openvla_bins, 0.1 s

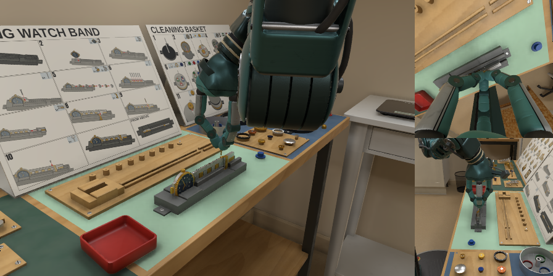R 26 5 626, -3 94 35, 100 6 -6, 0, tips 0 -6 152, 8 4 153, -7 4 153. Base. Camera 295, 3 -94 -35

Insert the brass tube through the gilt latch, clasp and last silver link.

128 129 128 128 128 128 0 128 128 128 128 128 128 128 128 128 128 128 128
